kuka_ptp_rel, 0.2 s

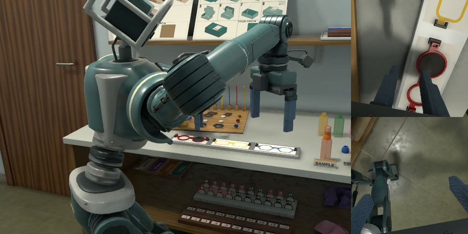R joints 36 117 -9 125 -54 100 -152, 252 -387 1087, 0 0 -100, -2 -100 0, 110. L joints 84 56 -90 119 -95 87 16, 390 214 862, 0 0 -100, -74 -67 0, 31. Torso joints 331. Base. Camera -291 -1014 1365, 40 86 -31, 90 -44 -5

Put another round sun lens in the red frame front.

R: PTP_REL {A1 0.15, A2 -0.04, A3 -0.22, A4 -0.02, A5 -0.08, A6 0.00, A7 -0.09}
L: PTP_REL {A1 0.11, A2 2.71, A3 0.75, A4 -5.56, A5 0.83, A6 0.09, A7 -6.51}
